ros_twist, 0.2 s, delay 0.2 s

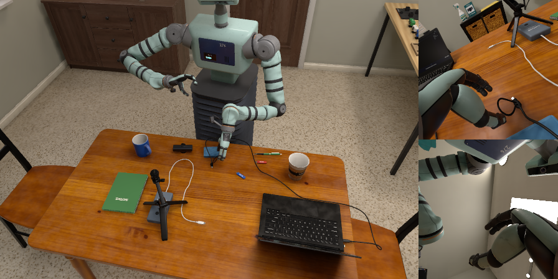R 337 -35 321, 48 84 -24, -48 48 73, 52, tips 13 7 105, 18 72 105, 3 72 105. L 461 149 72, 14 -27 -95, -89 -46 0, 46, tips 13 -10 105, 18 -68 106, 4 -69 105. Base. Camera 1402 538 1151, -65 -30 -69, -39 92 -4

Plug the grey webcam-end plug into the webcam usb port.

right_twist: {linear: {x: 0.000, y: 0.000, z: 0.000}, angular: {x: 0.00, y: 0.00, z: 0.00}}
right_gripper: {position: 0.052}
right_thumb: {thumb_x: 0.000, thumb_y: 0.000, thumb_z: 0.000}
right_index: {index_x: 0.000, index_y: 0.000, index_z: 0.000}
right_middle: {middle_x: 0.000, middle_y: 0.000, middle_z: 0.000}
left_twist: {linear: {x: 0.013, y: -0.026, z: -0.084}, angular: {x: 0.00, y: 0.00, z: 0.00}}
left_gripper: {position: 0.046}
left_thumb: {thumb_x: 0.000, thumb_y: 0.000, thumb_z: 0.000}
left_index: {index_x: 0.000, index_y: 0.000, index_z: 0.000}
left_middle: {middle_x: 0.000, middle_y: 0.000, middle_z: 0.000}
cmd_vel: {linear: {x: 0.000, y: 0.000}, angular: {z: 0.00}}
